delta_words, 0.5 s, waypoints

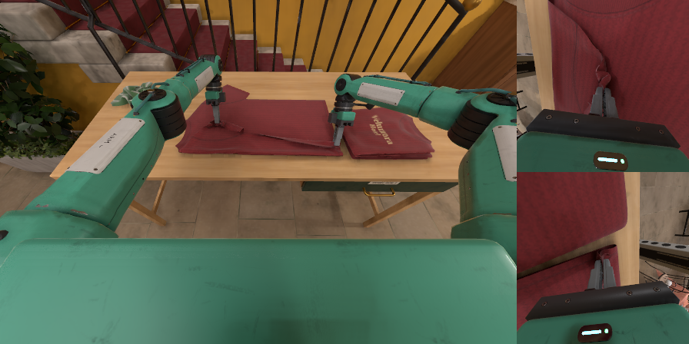R 319 530 480, -1 84 -54, 0 -54 -84, 4. L -184 528 611, 0 89 -46, 1 46 89, 3. Base. Head 0 57. Camera 1384, 0 84 54, 100 0 0

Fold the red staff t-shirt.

R near 4 tipaway 0 close 1 L right 1 up 1 near 8 tipaway 0 close 1 B500500500 E501495
